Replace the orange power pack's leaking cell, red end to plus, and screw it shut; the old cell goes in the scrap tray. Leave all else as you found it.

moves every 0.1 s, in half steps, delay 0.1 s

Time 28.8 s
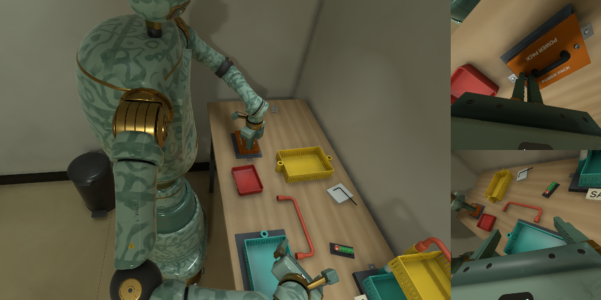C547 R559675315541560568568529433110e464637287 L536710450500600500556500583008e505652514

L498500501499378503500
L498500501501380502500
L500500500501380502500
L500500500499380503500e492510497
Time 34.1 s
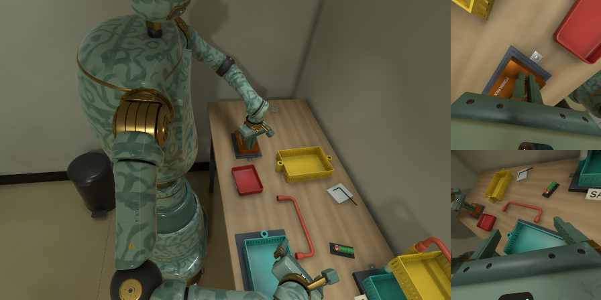C547 R559675315541560568568529433110e464637287 L536710450500600500421500439008e506650515

L500498500500380500500
L500498500498380501500
L498498501499380503500e492508497
L498498501499380503500
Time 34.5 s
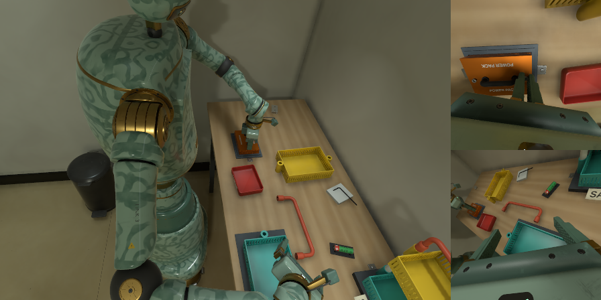C547 R559675315541560568568529433110e464637287 L536710450500600500498500400008e506651515

L500500500501380502500
L500500500501380502500
L499498498501380502500
L496498500499378503500
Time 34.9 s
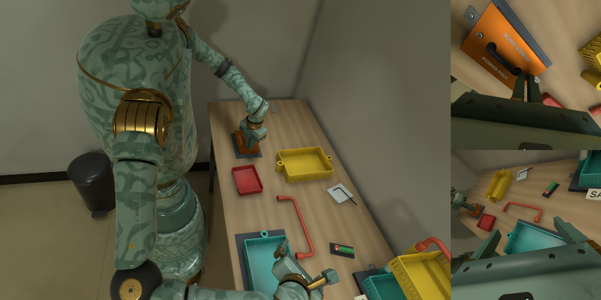C547 R559676315541560568568529433110e464637287 L536710450500600500576500435008e505652514

L497500499498378501500e490510498
L500502500499380503500
L500502500499382503500
L500502500501380502500
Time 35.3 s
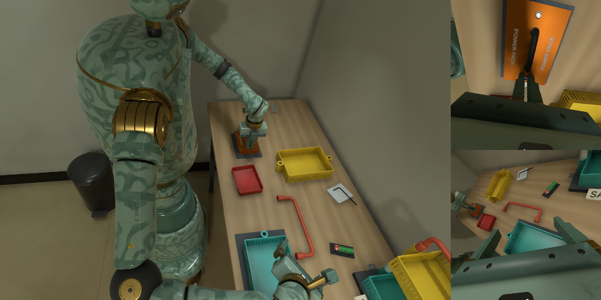C547 R559675315541560568568529433110e464637287 L536710450500600500598500520008e504653514

L500502500501378502500
L500502500501380502500e492510497
L500502500500378500500
L498502501499380503500
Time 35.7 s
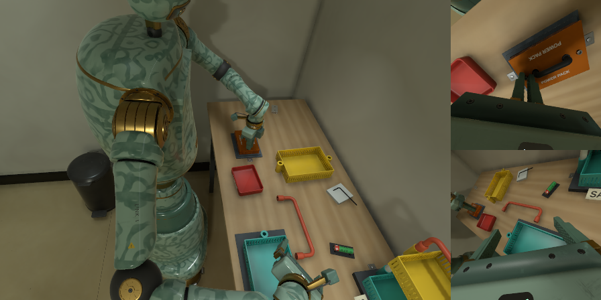C547 R559676315541560568568529433110e464637287 L536709450500600501546500589008e503654513

L498502501498380501500
L498502501498380501500
L498502501499380503500e492510497
L498502501499380503500
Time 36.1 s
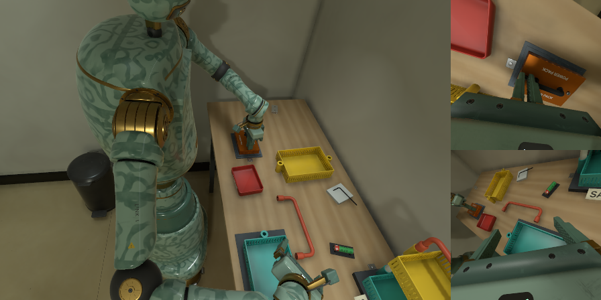C547 R559676315541560568568529433110e464637287 L536709449501600500458500591007e502655513

L498502501501388502500
L498502501501430502500
hold
L498502501500496500500
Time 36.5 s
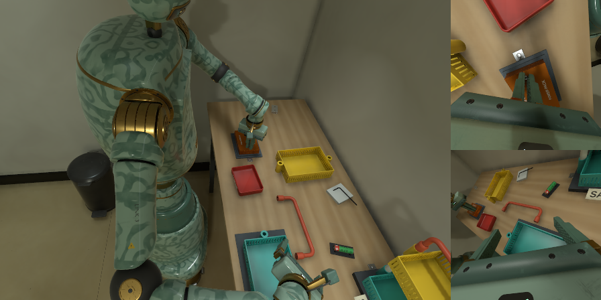C547 R559675315541560568568529433110e464637287 L536709449500600500412500548007e501656512

hold
hold
L498502501500502500510
hold
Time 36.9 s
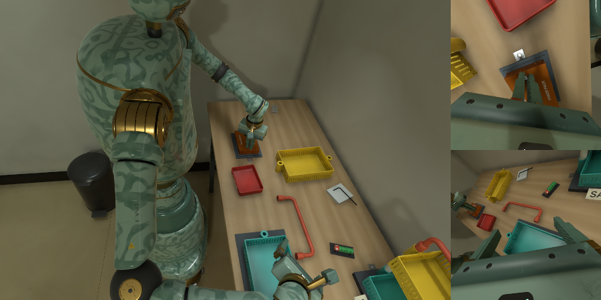C547 R559675315541560568568529433110e464637287 L536709449500600500411500547009e501656512

hold
hold
L500498500500510500500
L499496498500550500500
